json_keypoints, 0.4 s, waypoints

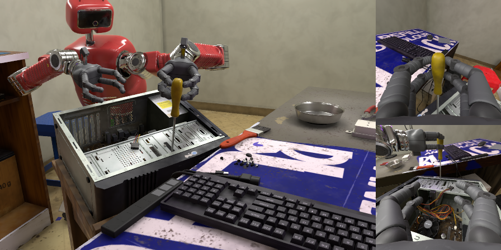R 584 411 867, 22 93 -31, 96 -27 -13, 70, tips 18 -43 146, 18 43 147, -18 43 147, -18 -43 147. L 673 680 908, 92 32 -24, 35 -93 11, 20, tips 18 17 145, 18 -18 145, -18 -17 146, -18 17 146. Camera 1417 1043 1104, -86 -39 -33, -41 91 -2
{"right": {"points": [557.6, 299.7, 904.2, 540.6, 422.8, 872.6, 626.7, 398.7, 861.1], "thumb": [18.4, -43.4, 146.4], "index": [18.4, 42.8, 146.7], "middle": [-18.4, 42.8, 146.7], "ring": [-18.4, -42.8, 146.7]}, "left": {"points": [563.1, 641.4, 936.9, 680.1, 661.1, 910.1, 666.2, 697.9, 905.7], "thumb": [18.3, 17.4, 145.5], "index": [18.4, -18.1, 145.3], "middle": [-18.4, -16.6, 145.7], "ring": [-18.4, 16.9, 145.5]}}

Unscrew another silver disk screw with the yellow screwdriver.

{"right": {"points": [558.4, 299.9, 904.0, 540.8, 422.9, 872.2, 627.3, 398.8, 860.4], "thumb": [18.4, -44.0, 146.9], "index": [18.4, 42.9, 147.0], "middle": [-18.4, 42.9, 147.0], "ring": [-18.4, -42.9, 147.0]}, "left": {"points": [583.1, 609.4, 935.8, 681.3, 671.5, 903.2, 665.8, 690.6, 902.4], "thumb": [18.4, -9.0, 132.1], "index": [19.4, 18.9, 124.3], "middle": [-17.4, 21.4, 123.6], "ring": [-17.4, -20.1, 124.5]}}
